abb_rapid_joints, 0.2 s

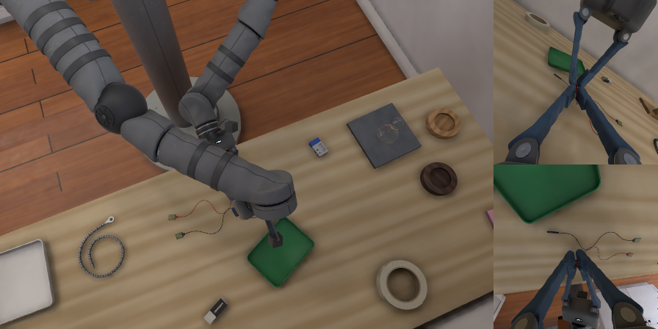R joints 60 10 -42 40 91 -134 -98, 627 -225 54, -26 -5 -96, -24 -96 12, 3. L joints 57 -7 -111 69 0 -72 -28, 592 -219 44, 88 -37 -30, -25 -89 37, 2. Camera 771 -350 914, -23 23 -95, 73 68 -2
T_ROB_R: MoveAbsJ [60.2,10.4,-41.5,40.3,91.4,-134.4,-98.4], vmax, fine, tool0;
T_ROB_R: g_MoveTo 2.7;
T_ROB_L: MoveAbsJ [57.4,-6.9,-111.4,69.1,-0.2,-71.6,-28.0], vmax, fine, tool0;
T_ROB_L: g_MoveTo 2.2;

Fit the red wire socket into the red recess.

T_ROB_R: g_MoveTo 17.7;
T_ROB_L: g_MoveTo 0.1;
